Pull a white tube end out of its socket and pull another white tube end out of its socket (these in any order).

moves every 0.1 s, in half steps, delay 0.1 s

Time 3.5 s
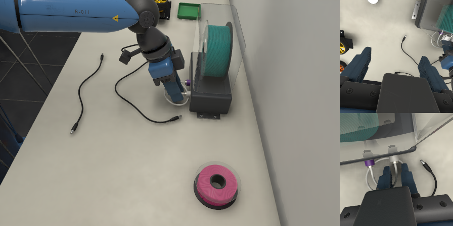C547 R512615377539592498495500400014e419537350 L514566432500600500495500400094e439532441

hold
hold
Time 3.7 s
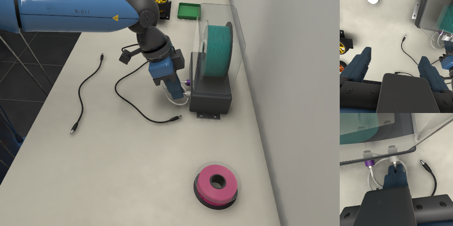C547 R512615377539592498495500400003e419537350 L515566432500600500495500400094e439532441

hold
R494500501
R492500501
R486500502
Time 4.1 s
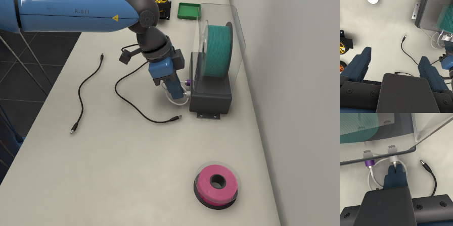C547 R512615377539592498495500400003e418537350 L515566432500600500495500400094e439532441

R482500501
R482500501 L497498500
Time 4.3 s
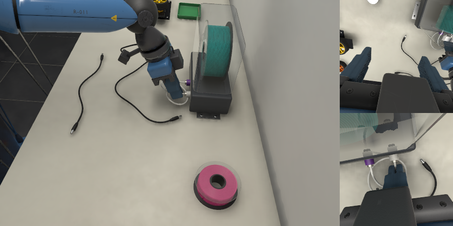C547 R512615377540592498495500400003e417538350 L515566432500600500495500400094e439532441

R487500500500500500527
R493500499
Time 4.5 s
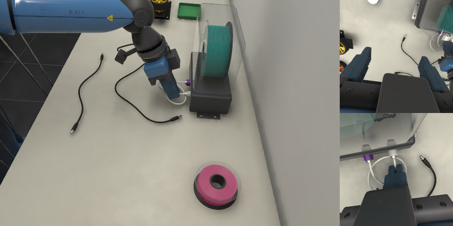C547 R509615377539592498495500400003e416538349 L515566432500600500495500400094e439532441

hold
hold
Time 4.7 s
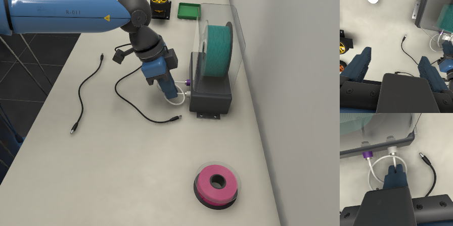C547 R508615378539592498495500400005e415539349 L514566432500600500495500400094e439532441

hold
hold
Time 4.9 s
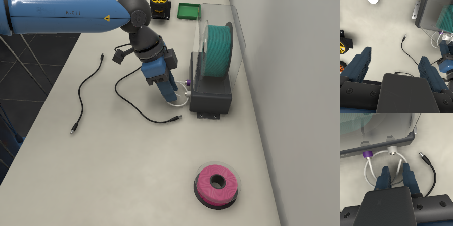C547 R508615378539592498495500400030e415539349 L514566432500600500495500400094e439532441

R499498502
hold
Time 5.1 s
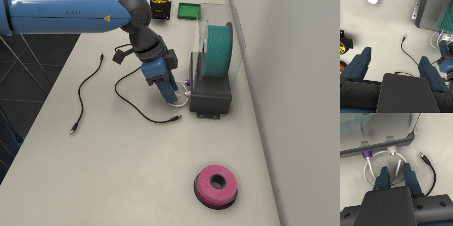C547 R509615377539592498495500400030e415539349 L514566432500600500495500400094e439532441

hold
R500498500
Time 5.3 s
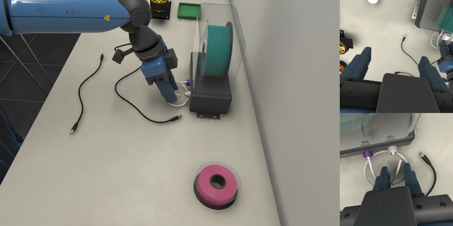C547 R508615378539592498495500400030e415539349 L514566432500600500495500400094e439532441

R497488500
R496474502
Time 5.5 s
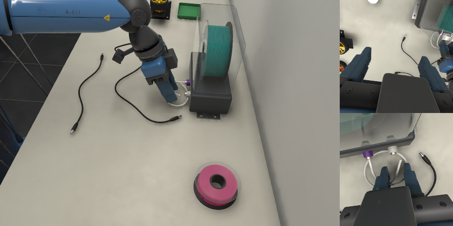C547 R508615378539592498495500400030e415539349 L514566432500600500495500400094e439532441

R495466506
R496464512
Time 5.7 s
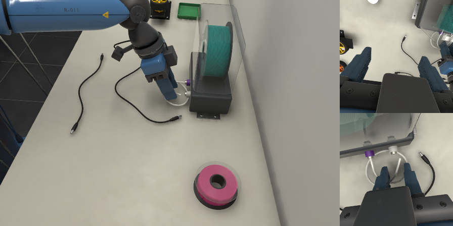C547 R508612378539592498495500400030e413539349 L515566432500600500495500400094e439532441

R498468522
R502476530
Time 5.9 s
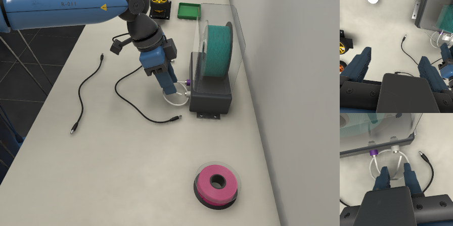C547 R508608379539592498495500400030e413539349 L514566432500600500495500400094e439532441

R507492533
R511510534
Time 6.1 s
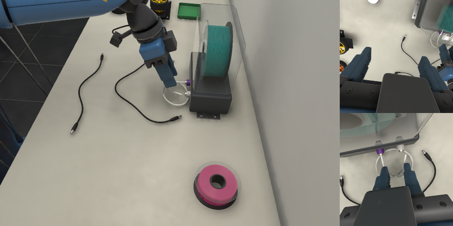C547 R508606382539592498495500400030e413539350 L514566432500600500495500400094e439532441

R515524527
R516530518
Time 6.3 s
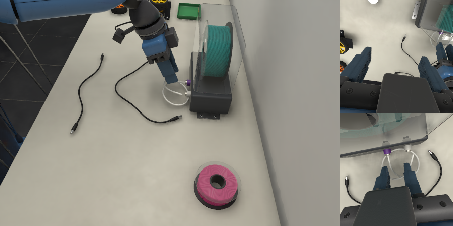C547 R509607386539592498495500400030e416538352 L514566432500600500495500400094e439532441

R514530511
R511526506
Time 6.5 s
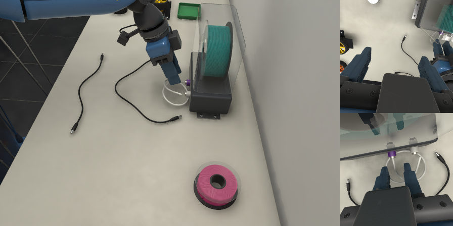C547 R511610388539592498495500400030e419537354 L514566432500600500495500400094e439532441

R509520502
R506514499
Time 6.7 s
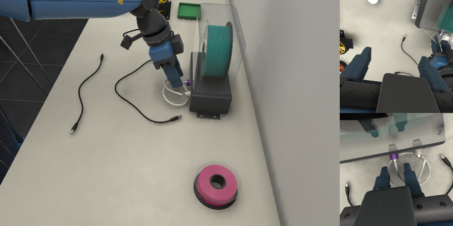C547 R512613389539592498495500400030e421536355 L514566432500600500495500400094e439532441

hold
hold
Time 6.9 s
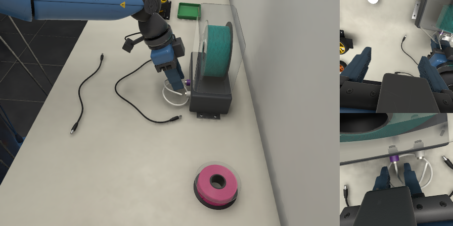C547 R513615389539592498495500400030e423535356 L514566432500600500495500400094e439532441

hold
hold
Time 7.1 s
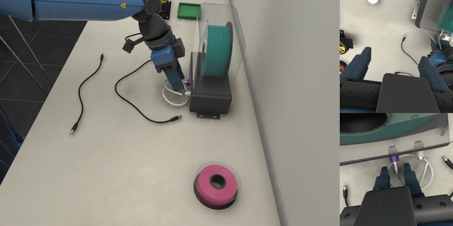C547 R513615389539592498495500400030e423535356 L514566432500600500495500400094e439532441

R500500500500500500470
hold
hold
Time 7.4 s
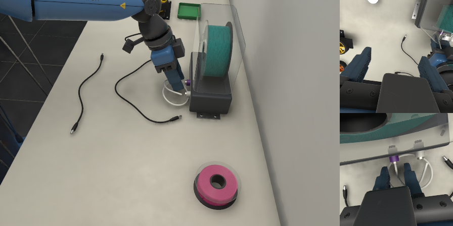C547 R513615389539592498495500400030e423535356 L514566432500600500495500400094e439532441

hold
hold
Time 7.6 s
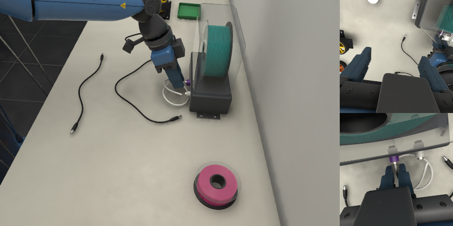C547 R513615389539592498495500400006e423535356 L514566432500600500495500400094e439532441

hold
R497500500
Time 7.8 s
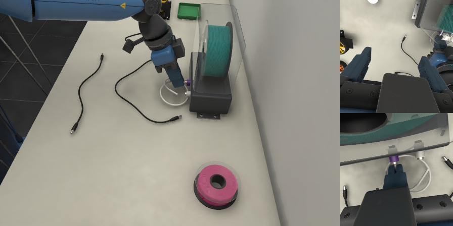C547 R513615389539592498495500400003e423535356 L514566432500600500495500400094e439532441

R493500502
R489500501
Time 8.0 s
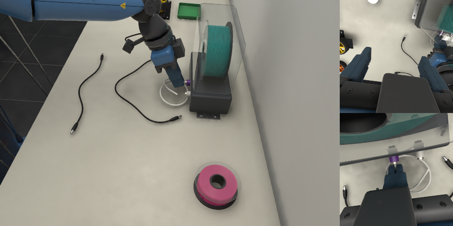C547 R513615389539592498495500400003e423535356 L514566432500600500495500400094e439532441

R483498502
R479498501
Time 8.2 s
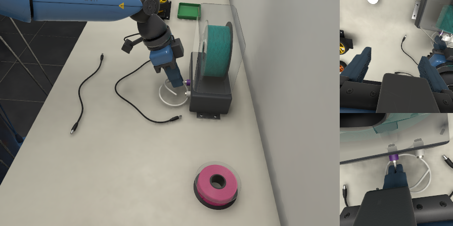C547 R512615389540592498495500400003e422535355 L515566432500600500495500400094e439532441

R478500503
R479500501501500496500
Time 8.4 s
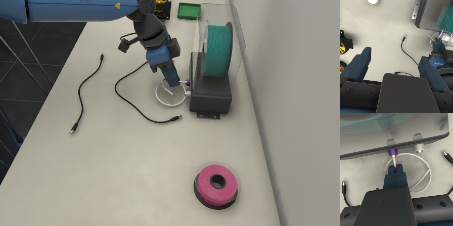C547 R510615389539592498495500400003e420536355 L514566432500600500495500400094e439532441

R479502501500500490500
R479506501500500484500
